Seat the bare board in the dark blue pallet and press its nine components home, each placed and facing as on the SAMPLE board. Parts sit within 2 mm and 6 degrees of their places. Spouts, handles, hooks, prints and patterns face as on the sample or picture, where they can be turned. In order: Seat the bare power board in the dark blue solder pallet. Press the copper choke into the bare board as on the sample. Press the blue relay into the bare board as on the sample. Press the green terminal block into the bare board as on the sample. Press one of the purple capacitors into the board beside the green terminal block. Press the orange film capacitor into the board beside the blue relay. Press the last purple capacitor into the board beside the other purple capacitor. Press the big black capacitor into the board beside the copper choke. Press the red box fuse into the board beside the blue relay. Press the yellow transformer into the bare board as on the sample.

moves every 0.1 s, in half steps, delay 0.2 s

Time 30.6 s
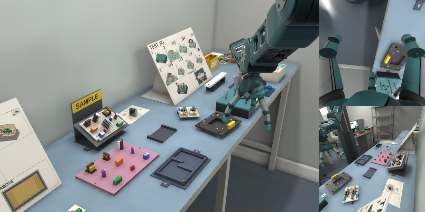C526 R578642516500600500442500581148t500416653i573542653m427542653e566568466

hold
B503500501
B511500505
B523500511
B535501517
B545501522
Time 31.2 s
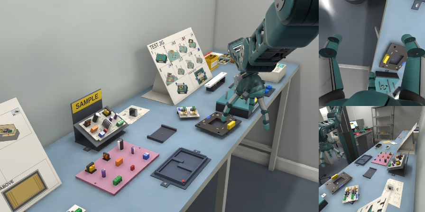C526 R575641518500600500441499580148t500416653i573542653m427542653e562568469

R492504506 B554501524
B560501526
B565502530
B567502532
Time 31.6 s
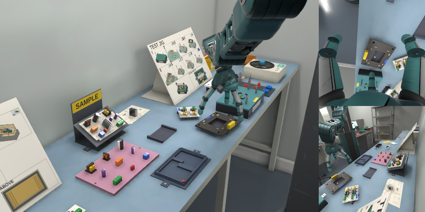C526 R551642536500600500435500576148t500416653i573542653m427542653e543568486

B568502531
B566502529
B563502529
B556502526
